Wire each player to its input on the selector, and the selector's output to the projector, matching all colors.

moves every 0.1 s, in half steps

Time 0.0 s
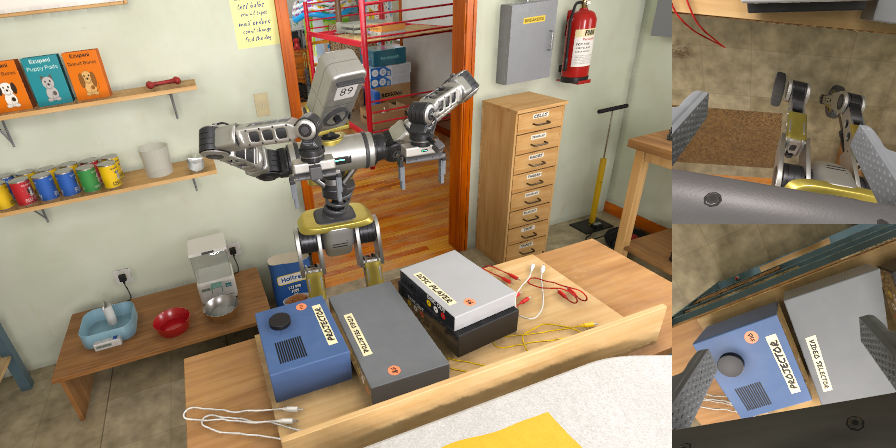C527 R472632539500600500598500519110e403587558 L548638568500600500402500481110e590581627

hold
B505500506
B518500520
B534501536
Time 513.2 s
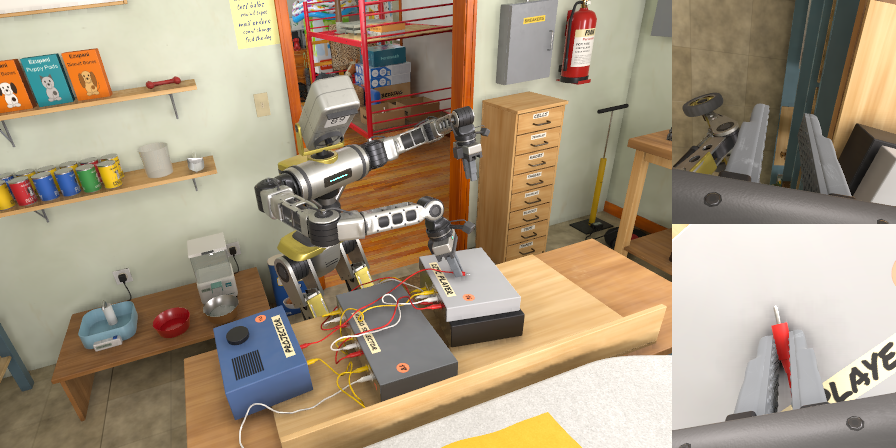C527 R567688521536593489470500405010e477637510 L599659619514599491524488404024e576634688

hold
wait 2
R494480499
R483458494
R464440477498496499500
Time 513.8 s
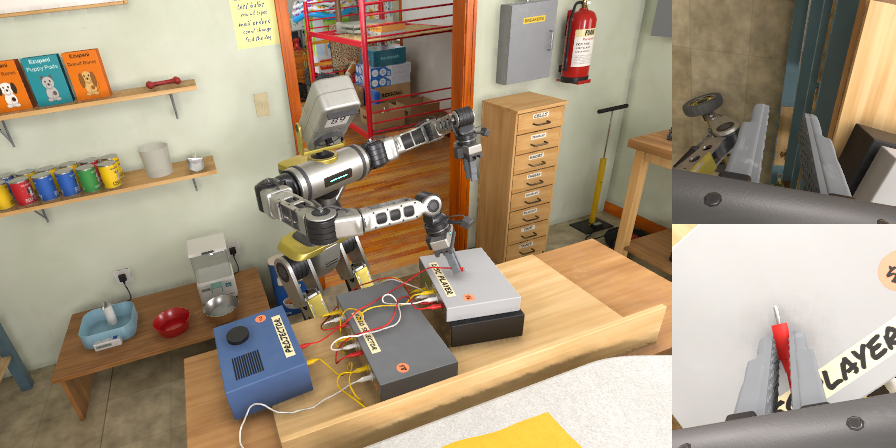C527 R565684521536593489470501404010e475635509 L599659619514599491524488404024e576634688

R446440459498490499500
R427450439501482498500
R414462424501478498500
R408468417499476497500
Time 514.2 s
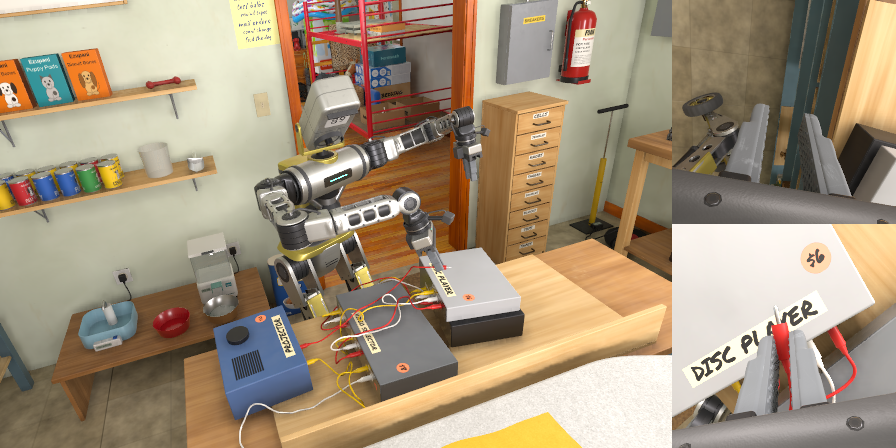C527 R551674509539592493481500402010e459631501 L599659619514599491524488404024e576634688

R408470417499476497500
R408478417499476497500
R407486417499476497500
R407494415501478498500e414504495
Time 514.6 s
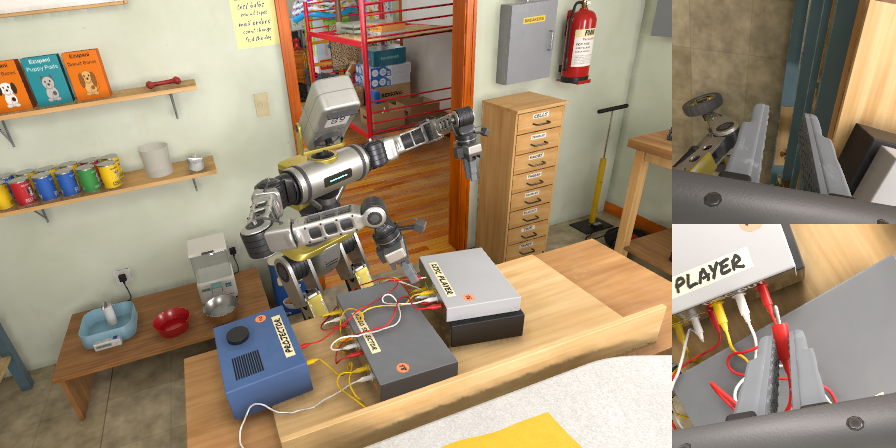C527 R528669489542591500501500400010e437633496 L599659619514599491524488404024e576634688

R408500413501480498500
R409502411499480497500
R408506413499480497500
R414512416499480497500
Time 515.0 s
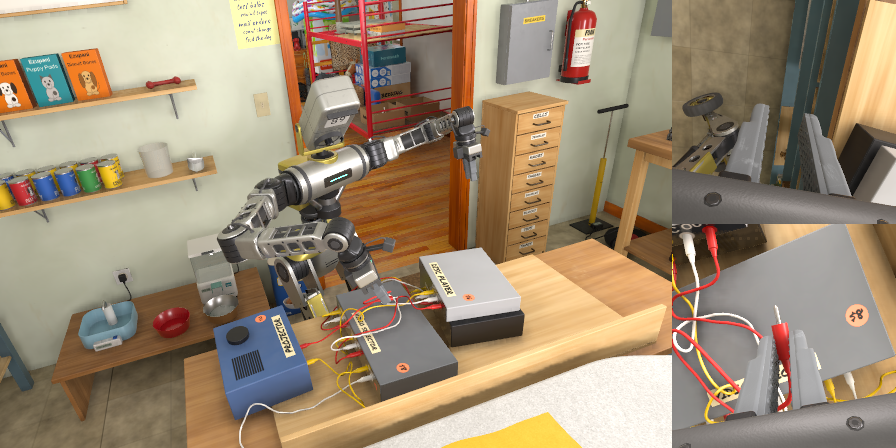C527 R509669471543590507515500401010e422635497 L599659619514599491524488404024e576634688

R420520416501482498500
R436532424501486498500
R450546432500490500500
R464558441498492499500
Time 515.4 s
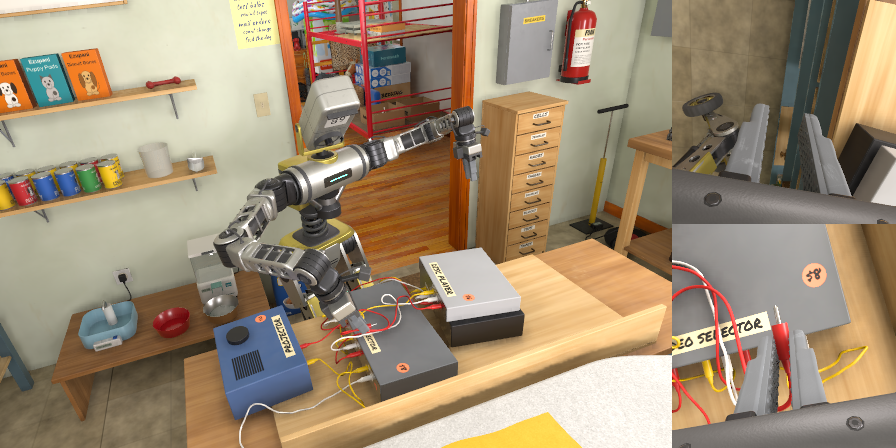C527 R496677455544589512525501403010e419638497 L599659619514599491524488404024e576634688

R471562444498492499500
R476556451
R482544463500496500500
R490524480
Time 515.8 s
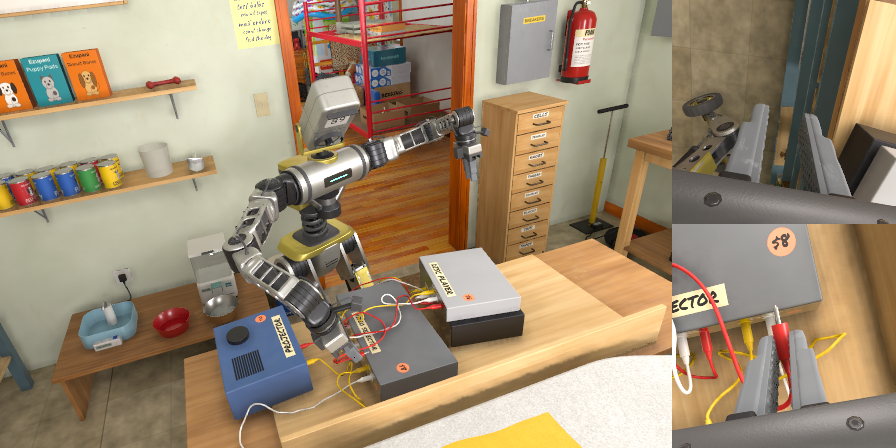C527 R491688446544589514529501404010e424642496 L599659619514599491524488404024e576634688

R497508492
hold
hold
hold
hold
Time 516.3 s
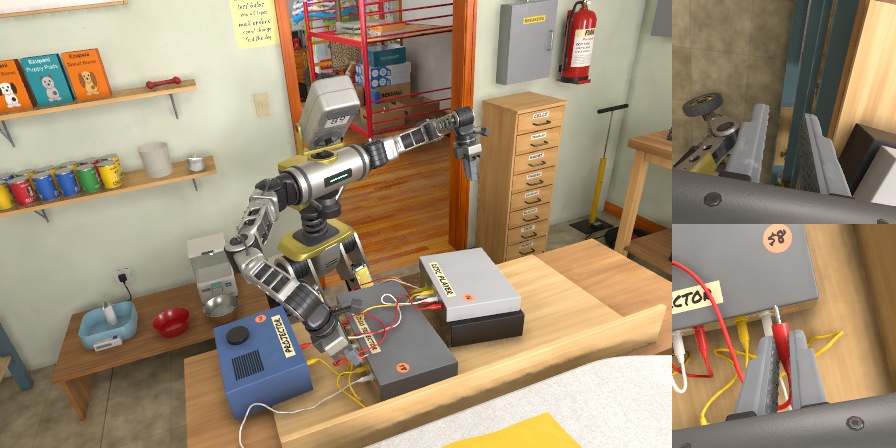C527 R491688445544589513529500404010e425642496 L599659619514599491524488404024e576634688

R496518498 L490506480498496504500
R495540496 L477512454498490508500
R494556493 L461518422499482513500
R495558491 L450524399497478516500e541476422
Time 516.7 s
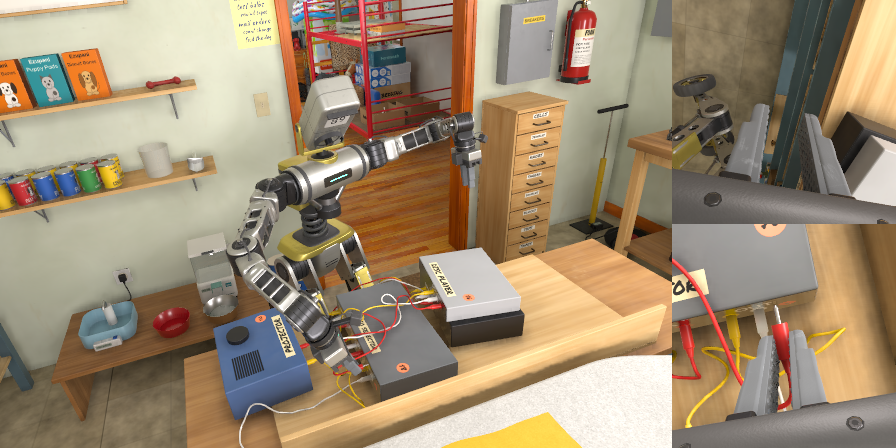C527 R490697444544589514529501404010e426645497 L593662607508599491534489406024e581632681

R493554492 L443528385496476518500e541474413
R492546494 L442528383493474519500
R495528496 L440526382493474519500
L441524380492474518500
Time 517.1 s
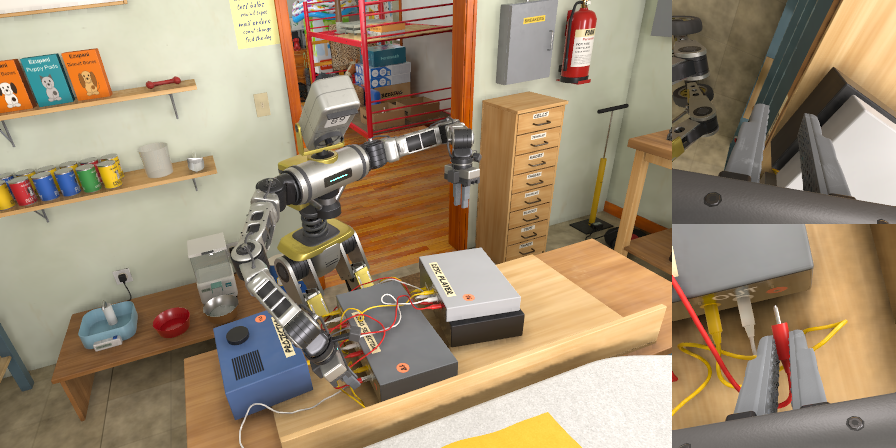C527 R489705443544589513529500404010e427649497 L580668582497599488552492415024e588628661

L442524378490474517500
R499500502 L442524378490474517500
L442522378488474516500e501500403
L442522378488474516500e495502407
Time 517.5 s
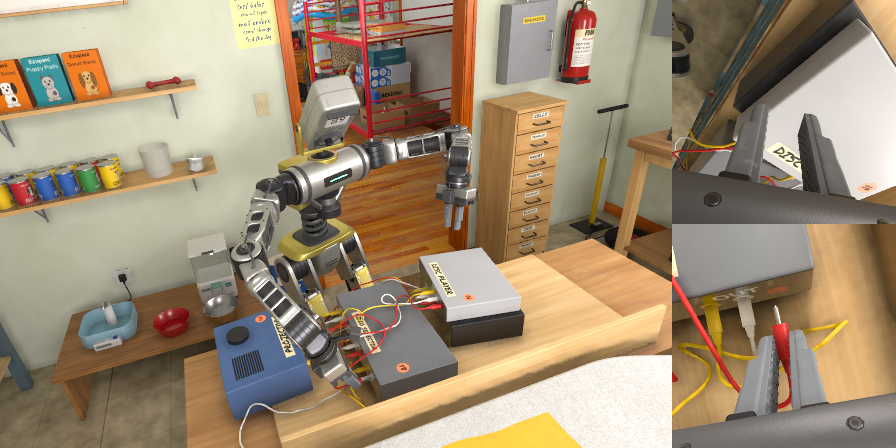C527 R489705443544589513529500404010e427649497 L568673556488597480568494427024e591628639

R500500500 L442522378486474516500e489506406
L445522377486474516500
L446520375484476515500
L446520375482476514500
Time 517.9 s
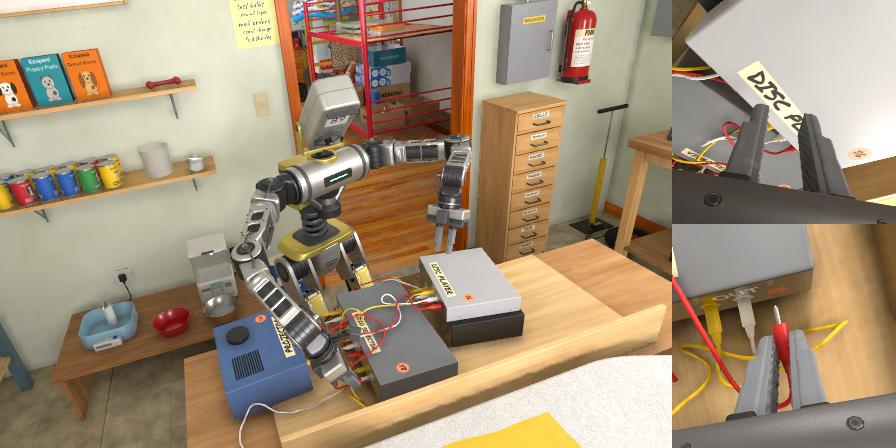C527 R489705443544589513529500404010e427649497 L556678530481593469581496441024e587630619

L446520375482474514500
L446522375483474512540
L447524376482474511540
L447526376482476511540
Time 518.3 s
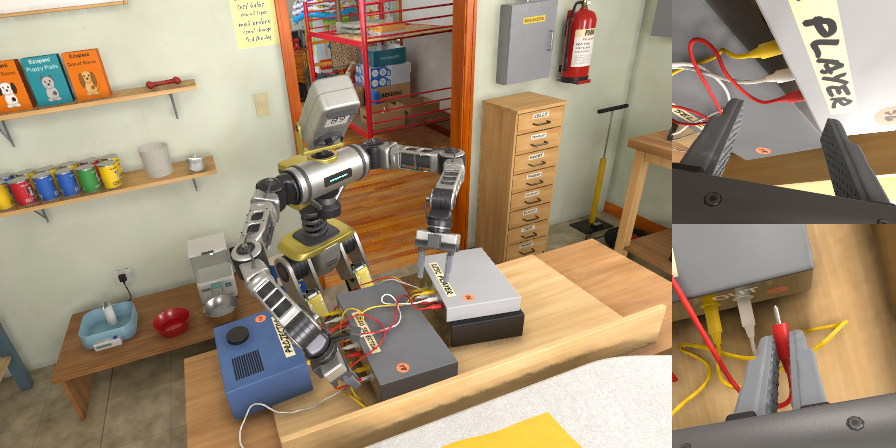C527 R489705443544589513529500404010e427649497 L544683504480587455591498458069e577635600

L449528377481476509528
L450532380481476507500
L452534380481476507500
L458536387481476507500
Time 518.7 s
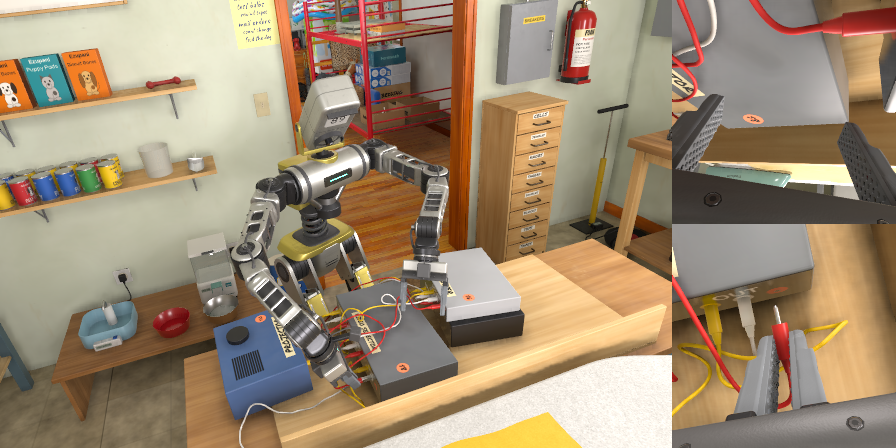C527 R489705443543589513529500404010e427649497 L533690479484579442596500474088e560642583

L468544417485482504500
L483552450488490501500
L498550477
L503542493498498499500
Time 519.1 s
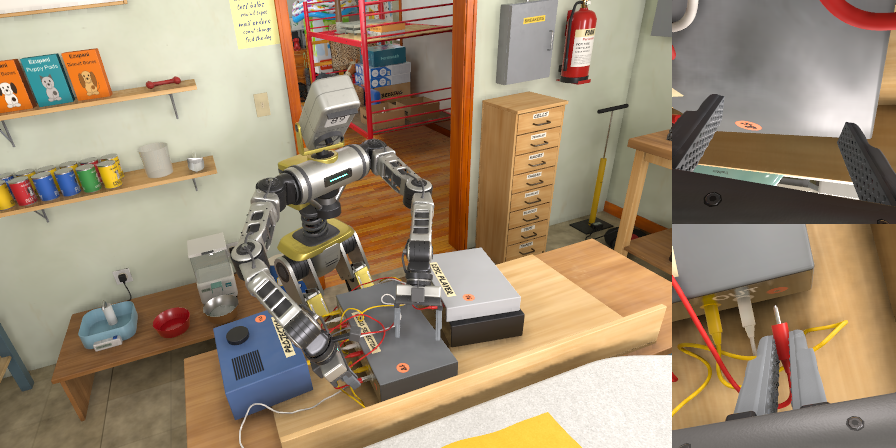C527 R489705443544589513529500404010e427649497 L529700469487575436598500480088e546649576

L503534499
L502528501
L502524501
R502504496500500500500
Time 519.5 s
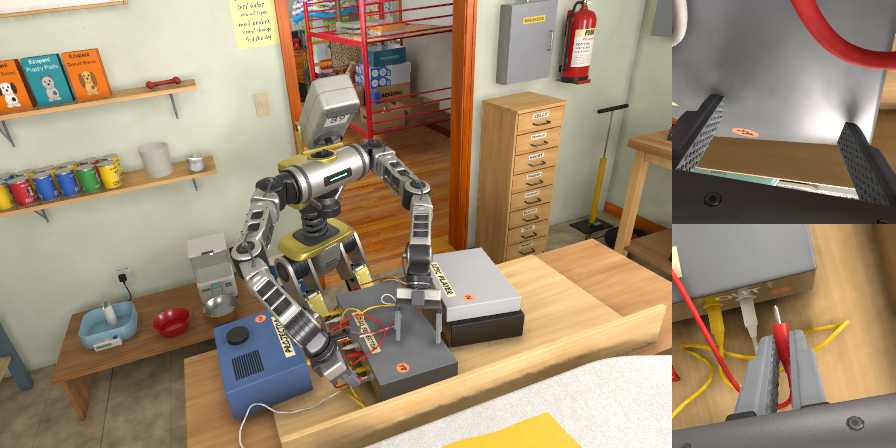C527 R489704444544589513529500404010e427649497 L529701469487574434598500481088e545650576

hold
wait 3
R500504496
R501504494
hold
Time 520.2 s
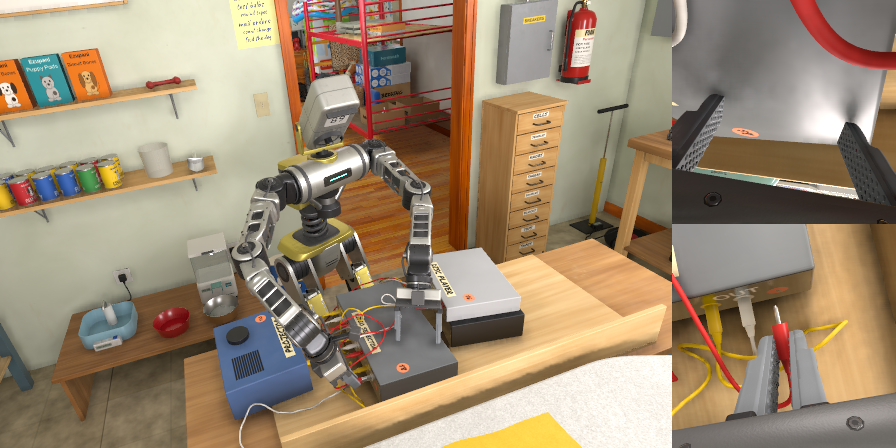C527 R489704443544589513529500404010e428649497 L529701469487574434598500481088e545651576

hold
hold
R497504512
R493504525
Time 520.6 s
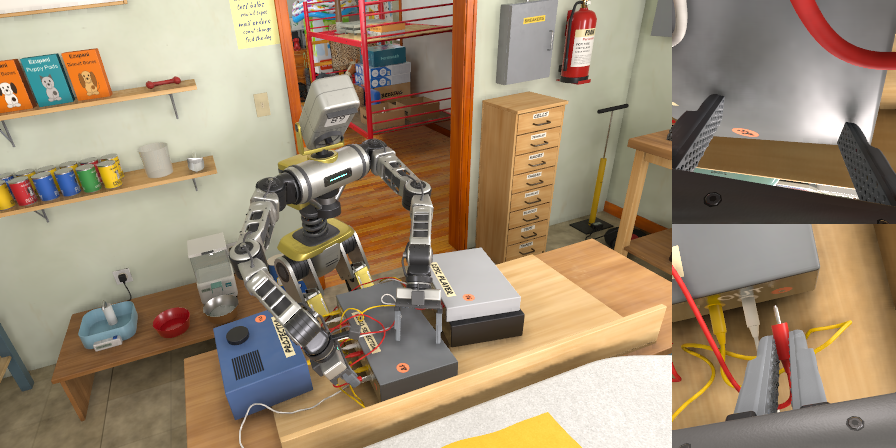C527 R489704445544589513529500404010e426649497 L529701469487574434598500481088e545650576

R490504531
R491504529
R496504518
hold
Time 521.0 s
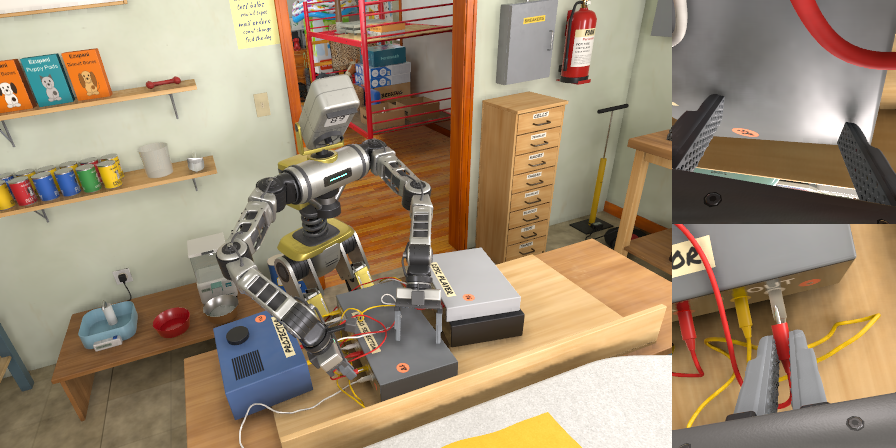C527 R487705450544589513528500404010e418649498 L529701469487574434598500481088e545651576

R501502498
hold
R502502496
R503496488499500506500
R506488483498500510500
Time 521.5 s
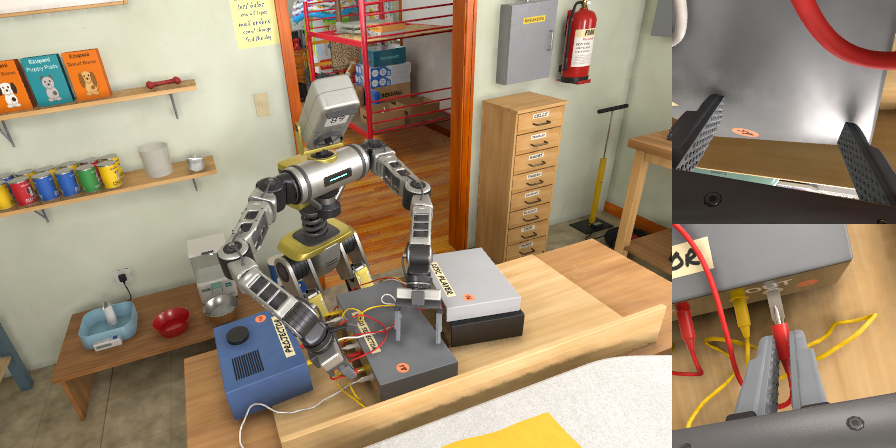C527 R487703449541590512529500404010e419648498 L529701469487574434598500481088e545651576

R507484481497500512500
R505486480497500512500
R502492486498500508500
hold
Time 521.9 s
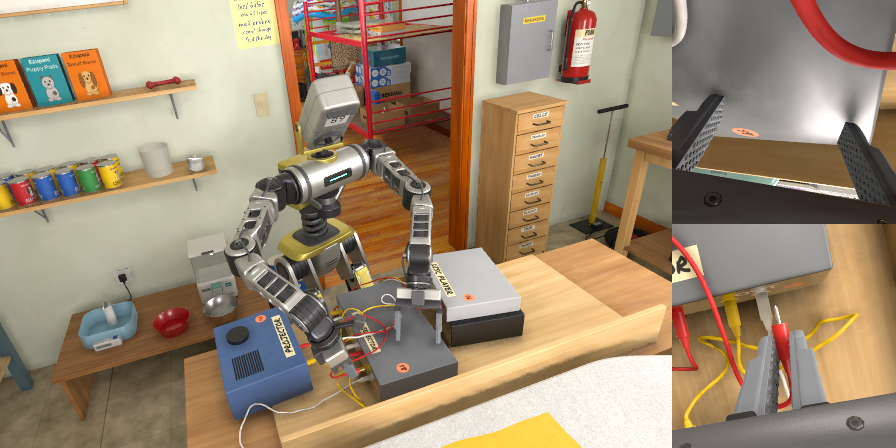C527 R488700447535593511529500404010e424646497 L529701469487574434598500481088e545650576

hold
hold
R507516486
R516528475
R525534483
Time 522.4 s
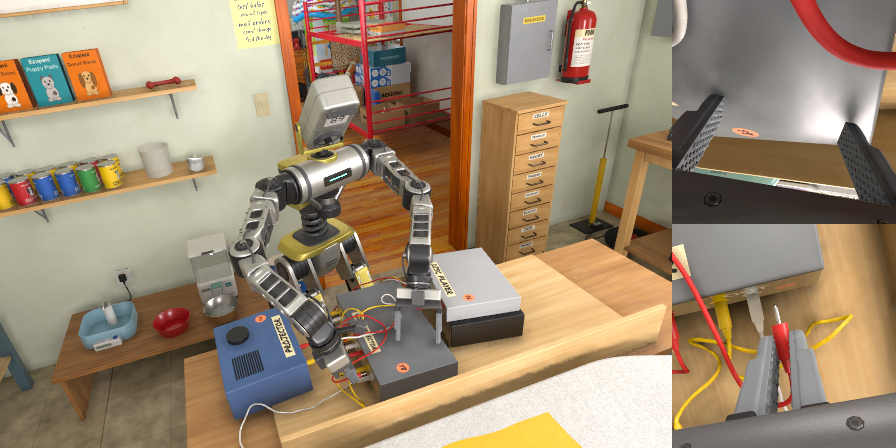C527 R489703444536593511529500404010e428647497 L529701469487574434598500481088e545650576

R529534496
R518534500
R507532499
R501530498
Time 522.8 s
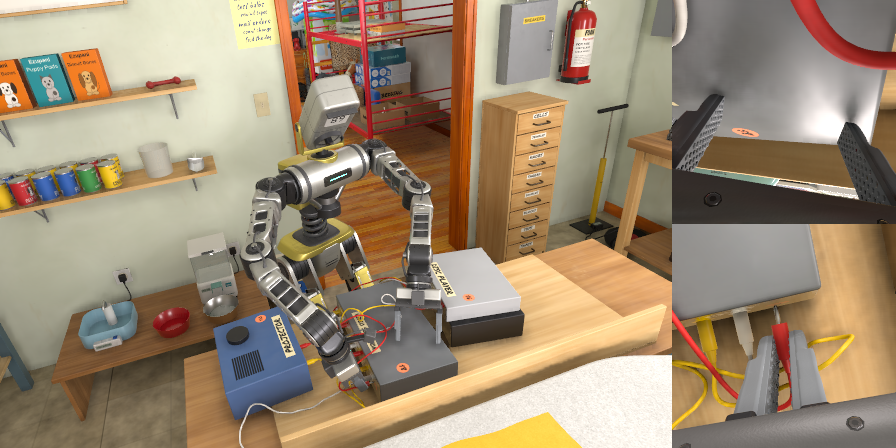C527 R493709444535593511529500404010e433650497 L529701469487574434598500481088e545650576

R503528499
R509520500
R513510500
hold
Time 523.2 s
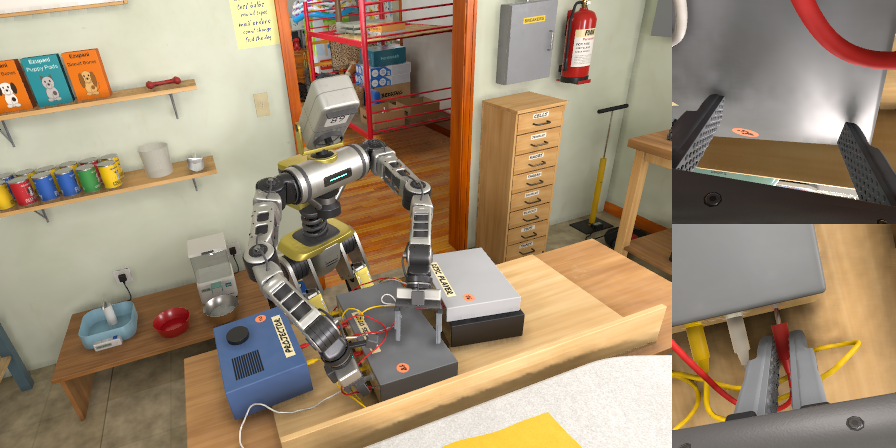C527 R494713445536593511529500404010e435651497 L529701469487574434598500481088e545650576

hold
hold
R513504501 L500526500
R521504503
R528502506 L497528501
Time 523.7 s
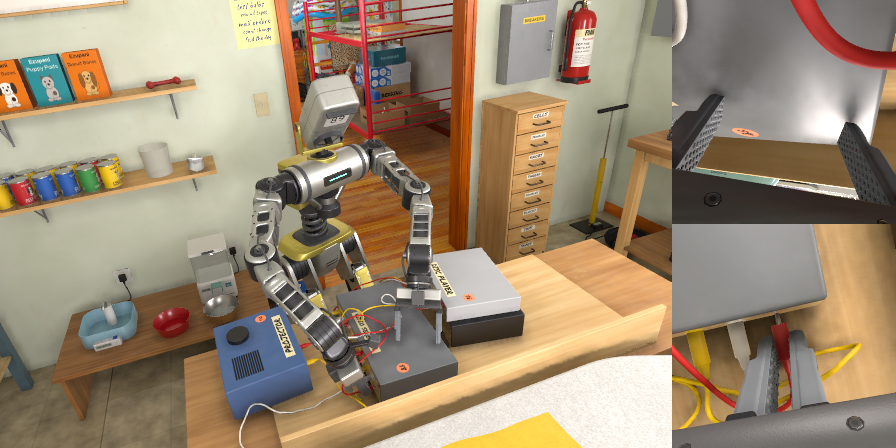C527 R495713445535593510528500404010e436651497 L529701469487574434598500481088e545651576

R531502505 L494530499
R536502508 L491532500
R540502510 L487534500
R534502507
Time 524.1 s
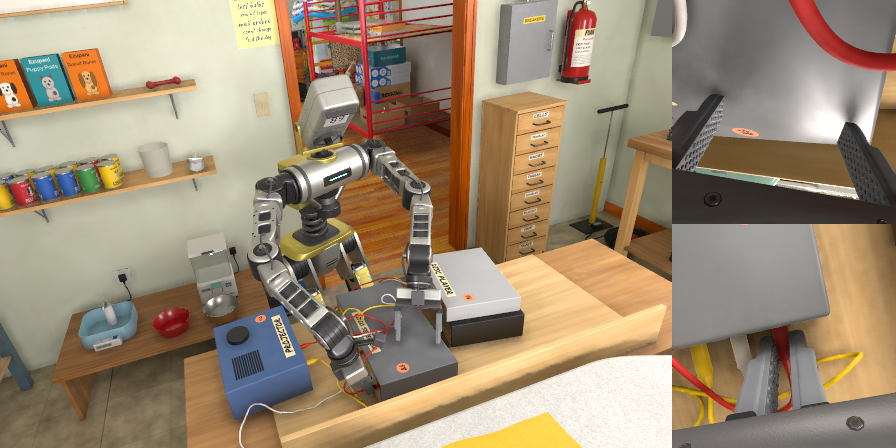C527 R497713445533594510528500404010e438651497 L529701469487574434598500481088e545651576

R534502507
hold
R534502507502498492500
R532502506
R524502505 L488534501
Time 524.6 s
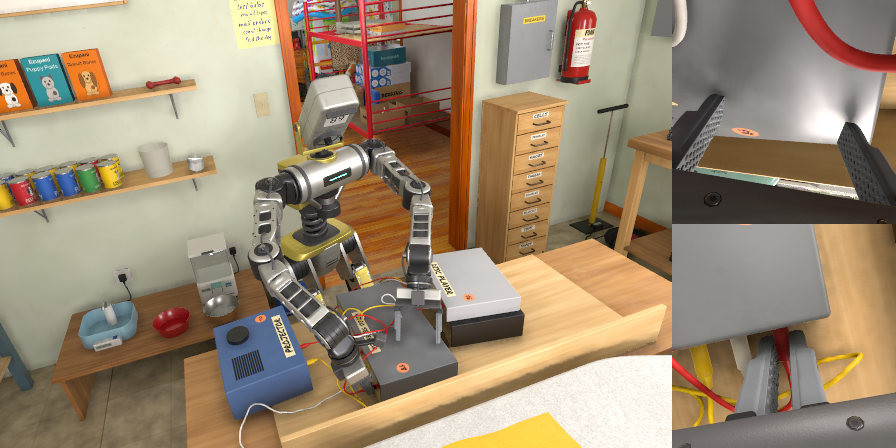C527 R497713445532594510528500404010e438651497 L529701469487574434598500481088e545651576

R517502501502498492500 L490534502
R507502499 L496534505
R500504496 L499534506
R497502496 L501534507
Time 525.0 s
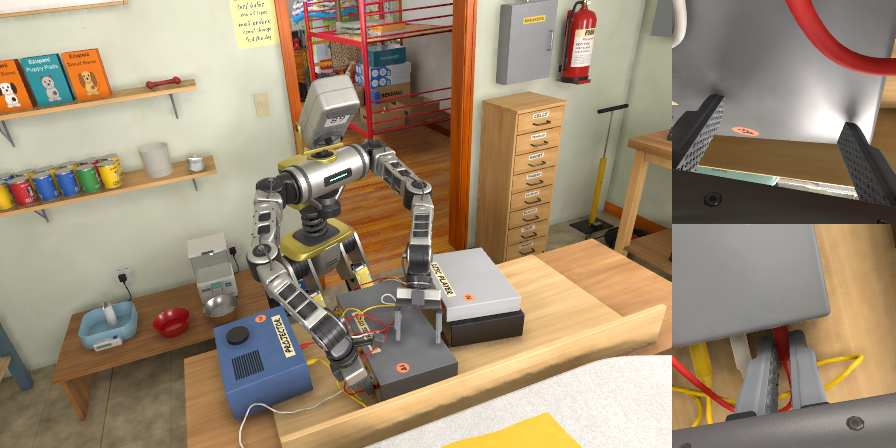C527 R497713445535593511529500404010e437651497 L529701469487573433598500481088e546651576

R497502496501498498500
hold
hold
R495502496500500500514
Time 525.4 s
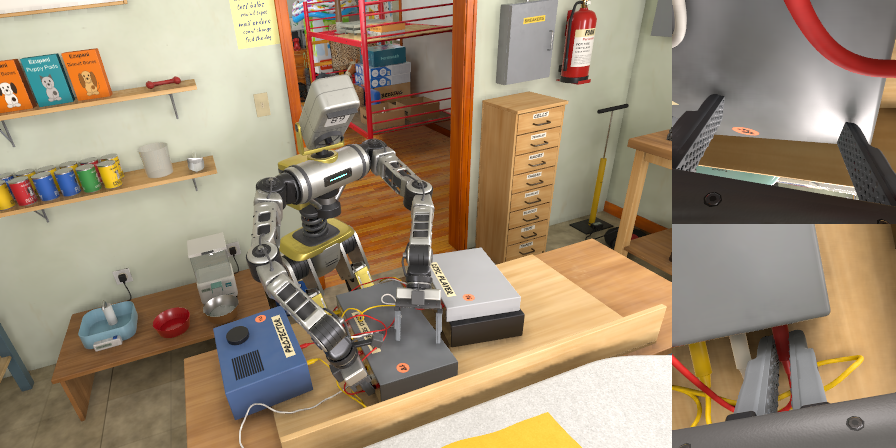C527 R497713445536593511530500405011e437652497 L529701469487573433598500481088e546651576

hold
R499504497
hold
R504500497 L500532504
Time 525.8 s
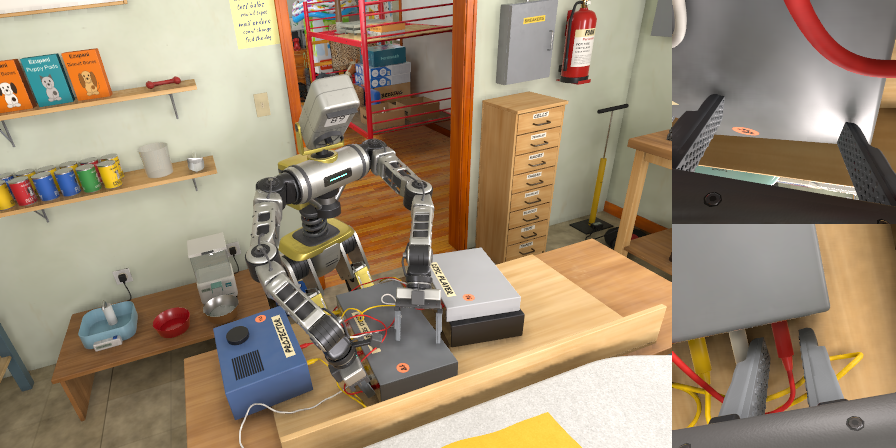C527 R496713445536593511530500404024e436651497 L529701469487573433598500481088e546651576

R495484496 L500516504
R490464493 L501496503507500499460
R487436494 L501472503505500498460
R490410498 L505450509503502499460
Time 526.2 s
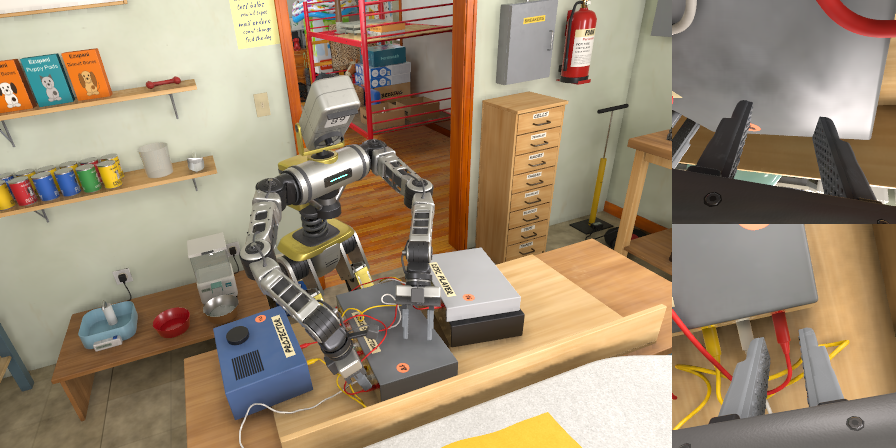C527 R495703444536593511530500404024e433648497 L529698470487575435598500480045e546649576

R496396500 L518446542508508497477
R498398499 L533452575513516495500
R500416500 L546458599516520494500
R500442500 L548462611516522494500
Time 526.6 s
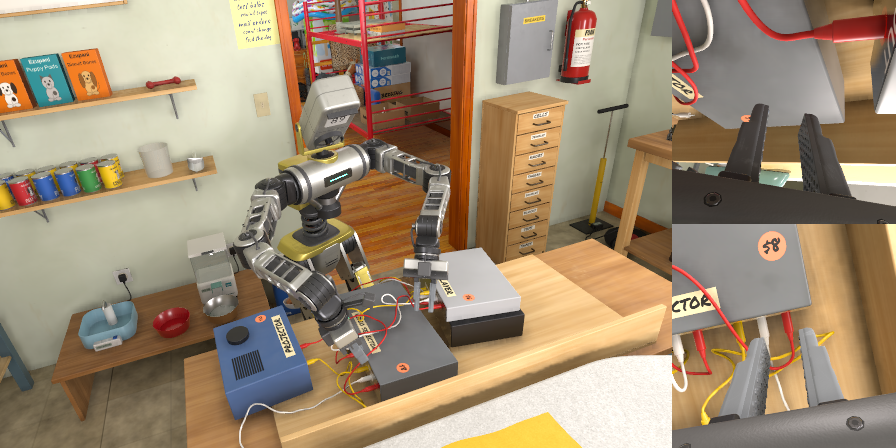C527 R494685444536593511530500404024e431639496 L535689483484580442596499472025e562642584

R500472500 L550466616517524492500
Re500496500 L551468617518524491500e572464578
L551470617518524491500
L551476617516524490500
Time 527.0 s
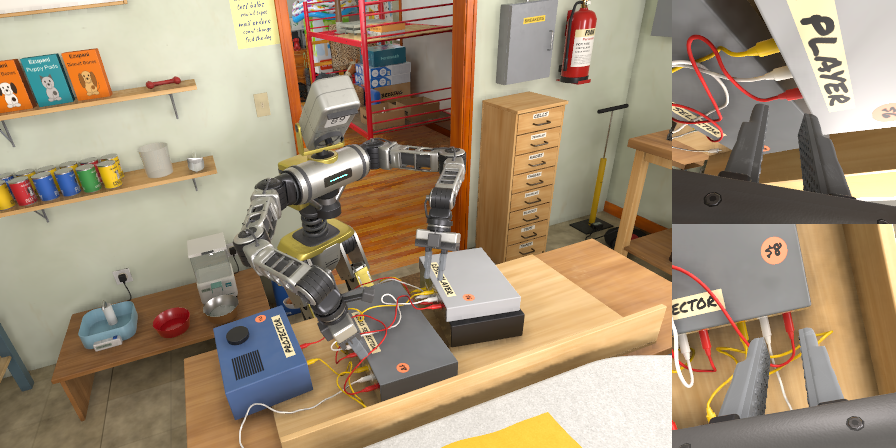C527 R494681444536593511530500404024e432638496 L547681510481588457589497454025e578635601

L552478619517524488500
L554480620517526488500
L555480618515526487500
L555480618515524487500
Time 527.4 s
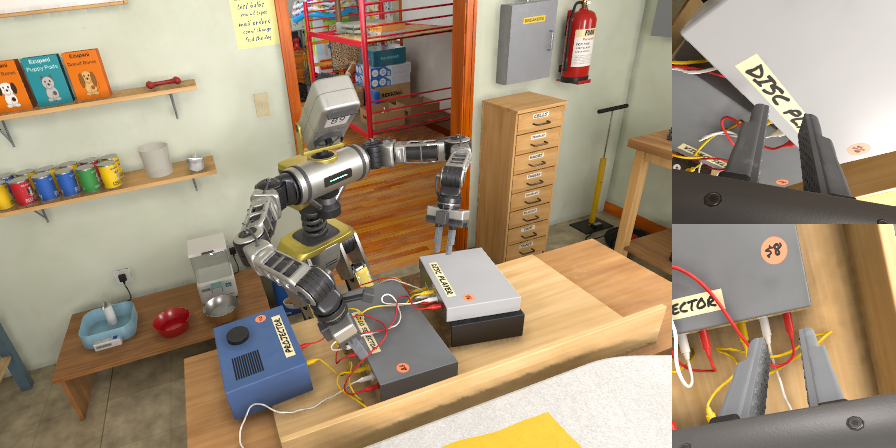C527 R494681444536593511530500404024e432638496 L558676535483593469579494439025e587631619

L555480618516524485500
L555480618514526484500
L557480619511526485500
L557478619511526485500e503486597
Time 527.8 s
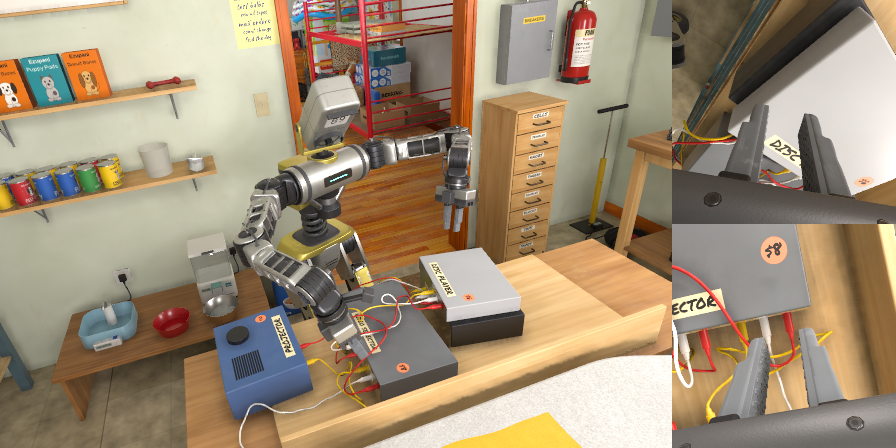C527 R494681444536593511530500404024e432638496 L570672560489597480566492425025e591629638

L555478618512526484500
L556478617510526483500
L559478616510524483500
L559476616508524482500
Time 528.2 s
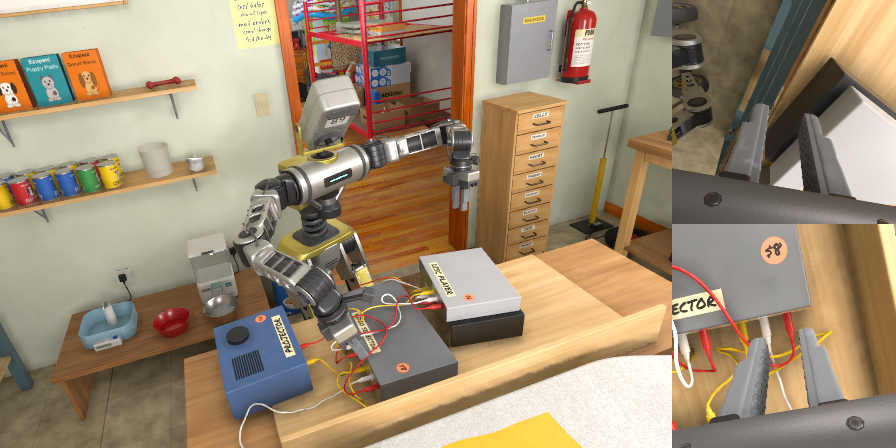C527 R494681444536593511530500404024e432638496 L582667584498599488550490414025e589628659

L557474615507526481500
L557474615507526481500
L558474613507524481500
L554474607506524483500
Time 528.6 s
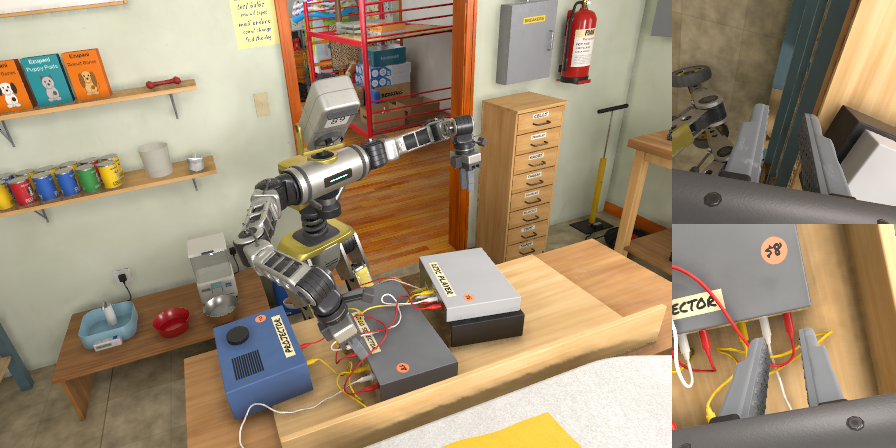C527 R494681444536593511530500404024e432638496 L594662608510599490532488406025e582631678

L542478584504520486500
L528486557502512490500
L515494529503506495500
hold
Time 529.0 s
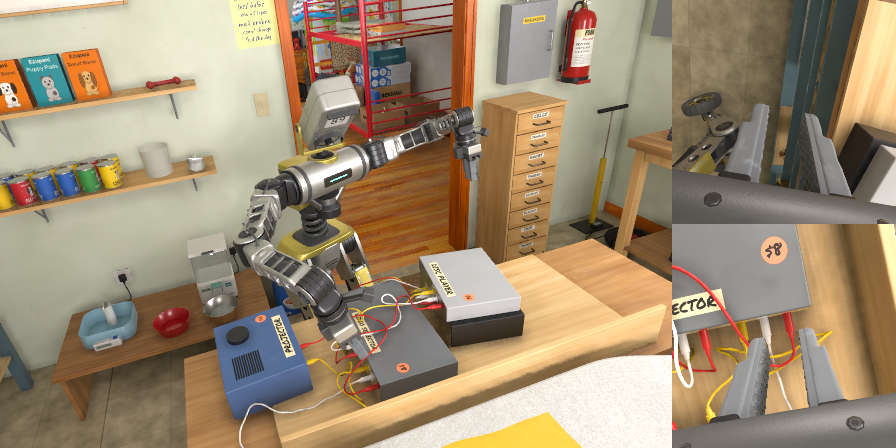C527 R494681444536593511530500404024e432638496 L599659619515599491524488404025e576634688

R500500500
L500500500
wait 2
R499498502
hold
R499498502
